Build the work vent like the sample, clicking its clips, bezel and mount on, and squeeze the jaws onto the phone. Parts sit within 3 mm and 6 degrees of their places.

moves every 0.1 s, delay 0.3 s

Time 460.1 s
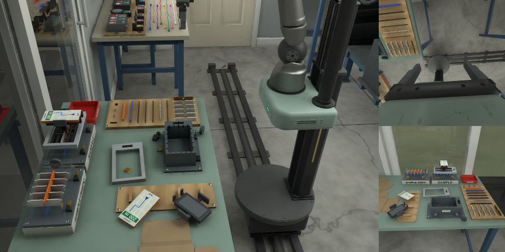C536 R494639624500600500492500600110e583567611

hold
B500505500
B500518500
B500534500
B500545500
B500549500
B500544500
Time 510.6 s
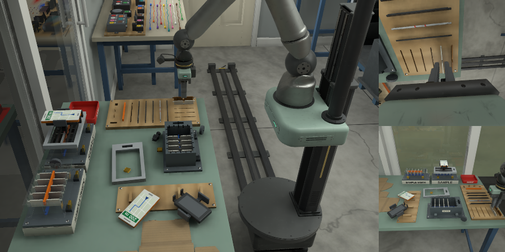C536 R496694572500600500492500600013e563575580

hold
hold
R499505500
R499511500
R500514500
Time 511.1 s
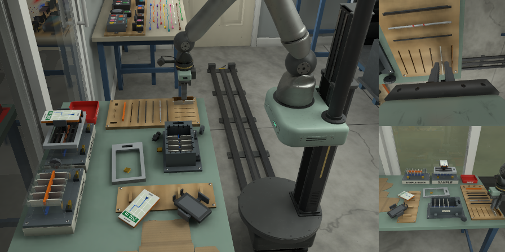C536 R497695572500600500493500600013e563575580

R500514500
R500511500
R500506500
R500503500
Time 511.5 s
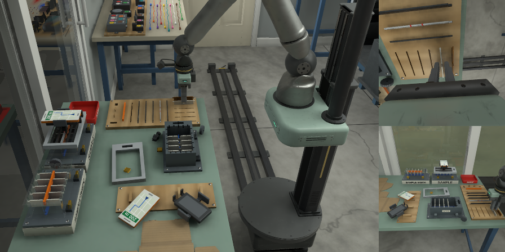C536 R496700572500600500493500600013e559577580

hold
hold
R501499500500500500487
hold
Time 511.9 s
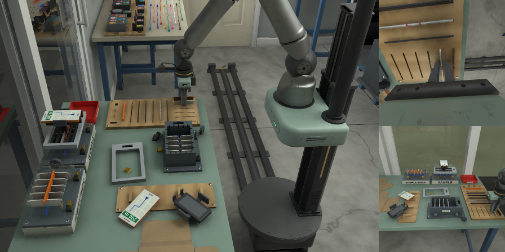C536 R496703572500600500493500600013e558578580

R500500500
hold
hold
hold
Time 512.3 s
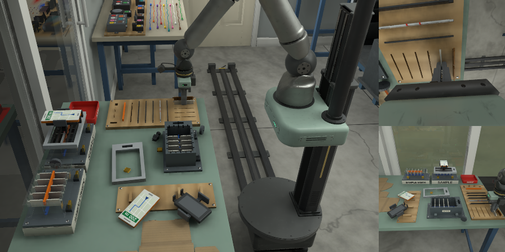C536 R496703572500600500493500600002e558578580

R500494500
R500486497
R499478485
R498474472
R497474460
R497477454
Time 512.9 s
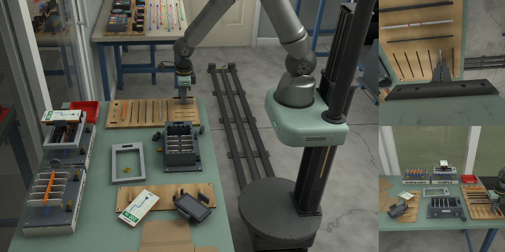C536 R496698571500600500493500600002e561576579

R497481451
R497484449
R497488448
R497493448
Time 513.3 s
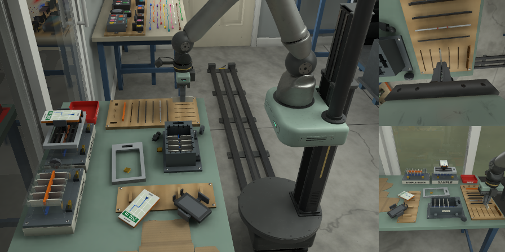C536 R495688553500600500493500600002e565575572

R497498448
R497501448
R497505455
R498507467
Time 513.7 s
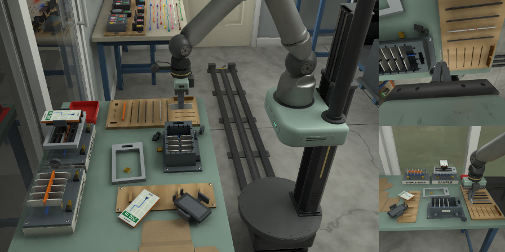C536 R494683530500600501493499600002e562578564

R499509482
R499509494
hold
R500501501
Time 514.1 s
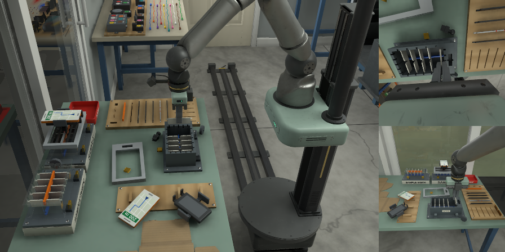C536 R493685512500600501493499600002e557582557

hold
hold
hold
hold
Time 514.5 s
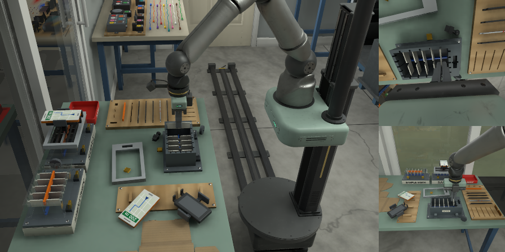C536 R493687512500600500493500600002e557582556

R500505501
R500509501
R500510501500500497500
R501509500500500494500
R500507499
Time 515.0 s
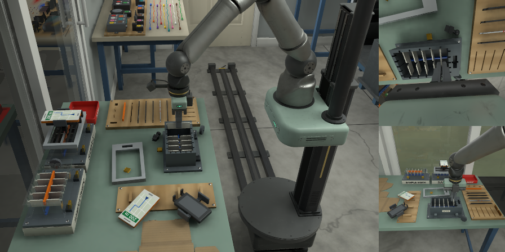C536 R493689512500600500493500600002e556583556

R501504499500500498500
R501502500
R499502501
R499501501
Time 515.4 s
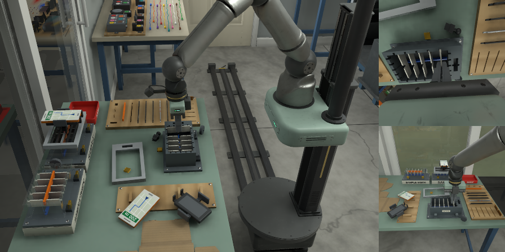C536 R493692512505600500493500600002e553586556

R498501500500500501500
R498502500500500503500
R499503500500500505500
R499503500500500504500
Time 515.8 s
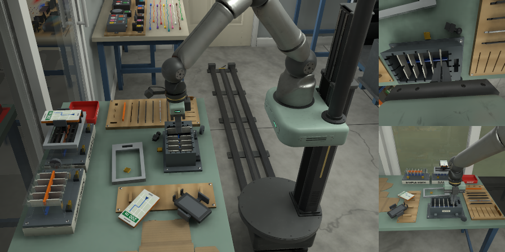C536 R493693512506600500492500600002e552586556

R500503500500500502500
hold
hold
hold
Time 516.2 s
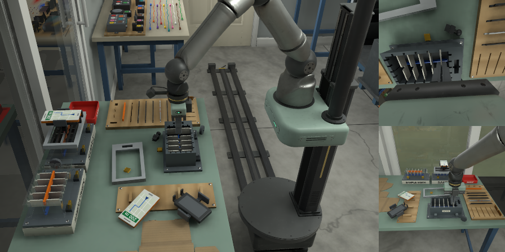C536 R493694512500600500492500600002e554585555

R500502500
R500505500
R500506500
R500506500500500500510
R500503500500500500508
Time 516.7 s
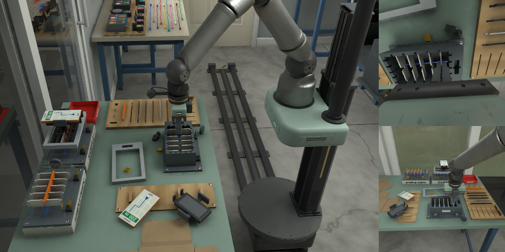C536 R493695512500600500492500600002e554585555

R500501500
hold
hold
hold
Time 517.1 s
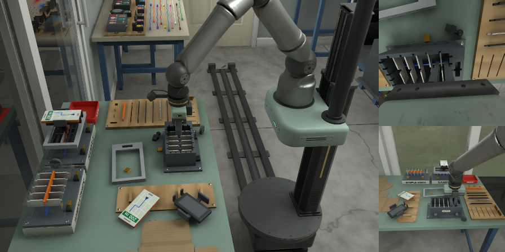C536 R493697512500600500492500600010e553586555

R500497500
R500493500
R500486500
R500481500
R499474501500501500500
R495471504500504500503
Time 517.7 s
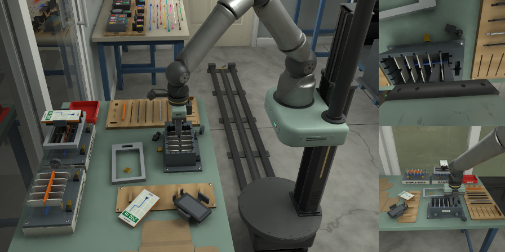C536 R493694512500600500492500600010e554584555

R483481514500515500500
R469496524500526500500
R461505530500532500500
R459507531500534500504
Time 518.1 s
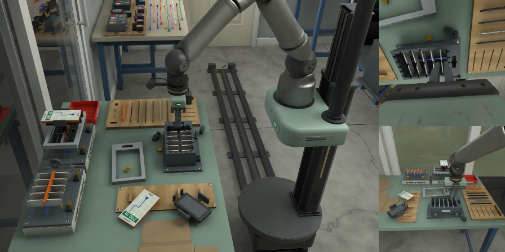C536 R491683513500600500498500600013e557582557

R458508532500535500500
R458509532500535500500
R459509532500535500500e474522505
R458508532500535501500
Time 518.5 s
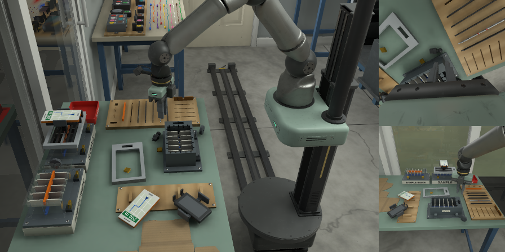C536 R474685527500600500546500589017e548589558

R457508533500535501500
R459509532500535500500
R462510529500532500500
R467511525500528501500
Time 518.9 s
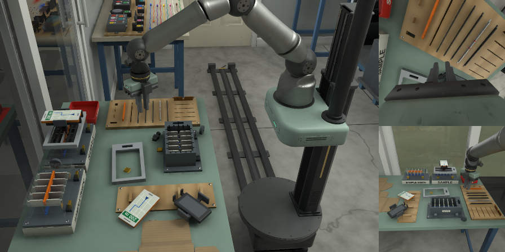C536 R455689541500600500585500553017e536600560

R480511515500517501500
R492512506500506500500
R499507501
hold
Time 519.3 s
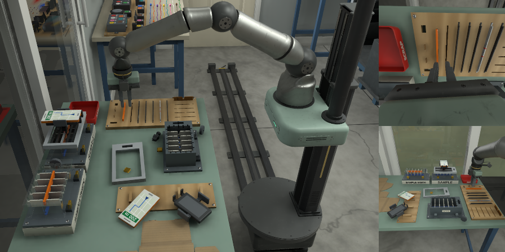C536 R440693553500600500600500510017e527613562

hold
R500500499
hold
hold
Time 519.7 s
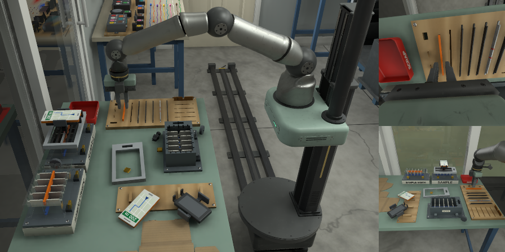C536 R439696553500600500600500507017e526614562

hold
R498504499501500500500
R496508497
R496514497
R498516499
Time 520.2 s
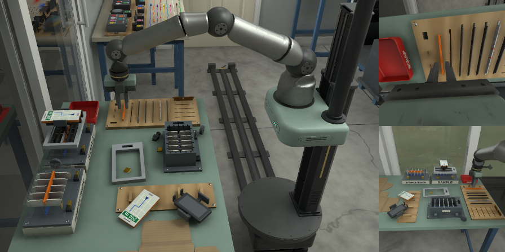C536 R439696553500600500600500508017e526615562

R499513500
R500508500500500501500
R500504500
R500501500
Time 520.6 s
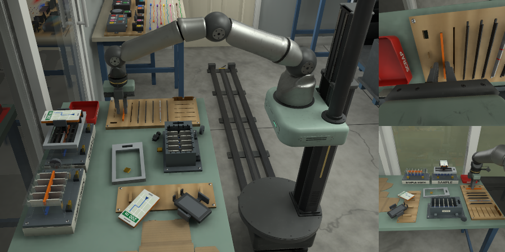C536 R437702552500600501600500508017e524619561

hold
R500501500500500500483
hold
R497501500
hold
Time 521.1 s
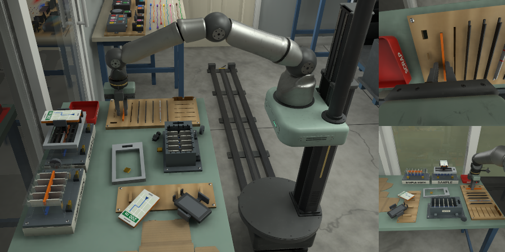C536 R438703552500600501600500508017e524618561

hold
hold
R495495500
R497489499
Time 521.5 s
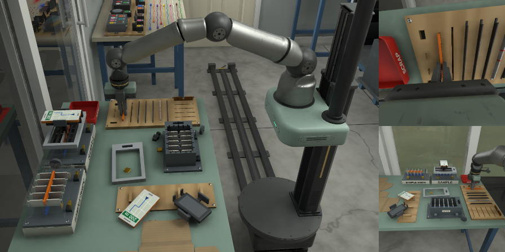C536 R439703552501600501600499508004e524618561

R505479491
R516475481
R527477472
R532481467
R535483465
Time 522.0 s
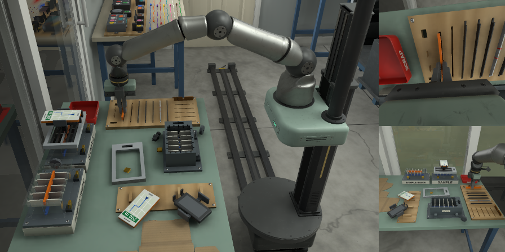C536 R440697550499600500600501508004e528611559

R535484465
R535486465
R535488465
R536491464
